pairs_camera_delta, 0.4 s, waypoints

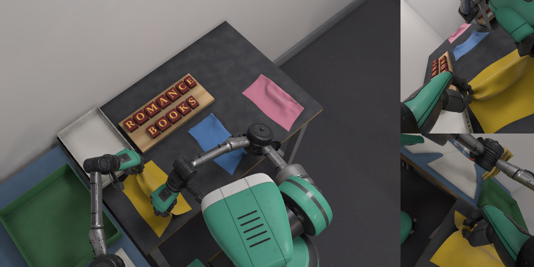R -114 270 1494, 4 45 89, -78 57 -26, 0, tips 16 44 122, 23 55 126, 7 53 124, -10 43 56, -22 42 51. L -237 138 1562, 4 45 89, -78 57 -25, 0, tips 17 -45 122, 25 -56 126, 6 -58 123, -10 -43 56, -22 -42 51. Base. Camera 1520, -4 -44 -90

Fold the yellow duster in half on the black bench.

R: position x=-13 y=-9 z=-39 rotation rx=-2.7 ry=-2.6 rz=+1.3 thumb thumb_x=+0 thumb_y=+12 thumb_z=-5 index index_x=-3 index_y=-12 index_z=-5 middle middle_x=-1 middle_y=-6 middle_z=-4 ring ring_x=+0 ring_y=-1 ring_z=+0 little little_x=+1 little_y=-1 little_z=+0 | L: position x=-12 y=-8 z=-39 rotation rx=-2.6 ry=-2.6 rz=+1.3 thumb thumb_x=+1 thumb_y=-12 thumb_z=-5 index index_x=-3 index_y=+11 index_z=-4 middle middle_x=+0 middle_y=+3 middle_z=-2 ring ring_x=+0 ring_y=+0 ring_z=+0 little little_x=+0 little_y=+0 little_z=+0 | base forward=+0 left=+0 turn_left=+0.0
